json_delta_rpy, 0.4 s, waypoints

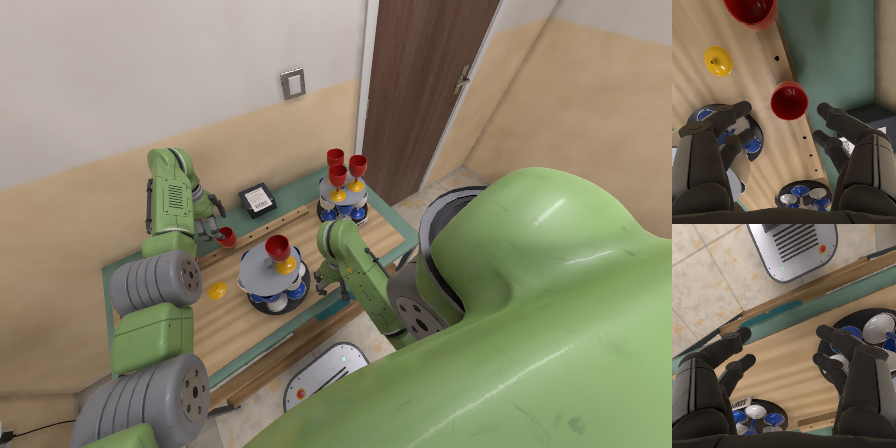R 285 -184 955, 0 1 -100, 38 93 0, 72, tips 18 -44 146, 18 44 147, -18 43 147, -18 -44 147. L 661 40 996, -1 0 -100, 93 -36 -1, 72, tips 19 44 146, 18 -44 146, -18 -44 146, -18 44 147. Base. Camera 93 -42 1607, 47 -33 -82, -57 -82 0

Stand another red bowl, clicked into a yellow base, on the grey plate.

{"right": {"position": {"x": -1.2, "y": 0.0, "z": 0.3}, "thumb": {"thumb_x": 0.0, "thumb_y": -0.1, "thumb_z": 0.0}, "index": {"index_x": 0.0, "index_y": -0.1, "index_z": 0.1}, "middle": {"middle_x": 0.0, "middle_y": 0.3, "middle_z": 0.0}, "ring": {"ring_x": 0.0, "ring_y": -0.3, "ring_z": -0.6}}, "left": {"position": {"x": 6.8, "y": -0.1, "z": -39.7}, "rotation": {"roll": -0.1, "pitch": -1.0, "yaw": -0.7}, "thumb": {"thumb_x": 0.0, "thumb_y": 0.5, "thumb_z": 0.0}, "index": {"index_x": 0.0, "index_y": -0.1, "index_z": 0.1}, "middle": {"middle_x": 0.0, "middle_y": -0.2, "middle_z": 0.0}, "ring": {"ring_x": 0.0, "ring_y": 0.5, "ring_z": -0.5}}, "base": {"forward": -0.2, "left": 0.0, "turn_left": 0.0}}
